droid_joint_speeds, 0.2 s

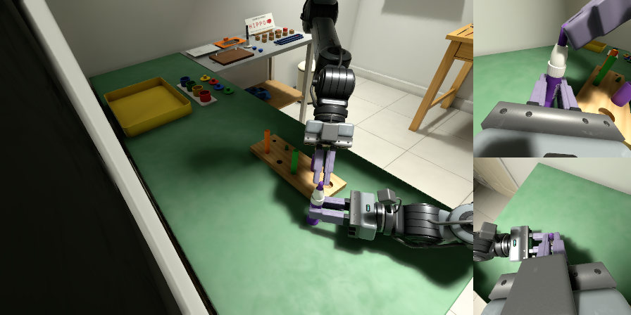R joints -12 21 -46 110 4 -42 8, 348 7 140, 54 44 -71, 64 -77 1, 9. L joints -9 6 -12 59 -48 24 154, 358 15 54, 57 -81 -14, -82 -58 0, 25. Torso joints 584. Base. Camera 674 212 535, -38 -64 -67, -82 56 -8

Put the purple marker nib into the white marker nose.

[-0.02, -0.03, -0.02, -0.09, 0.10, 0.10, -0.03, 1.00, 0.00, 0.00, 0.00, 0.00, 0.00, 0.00, 0.00, 1.00, 0.000, 0.000, 0.000, 0.00]
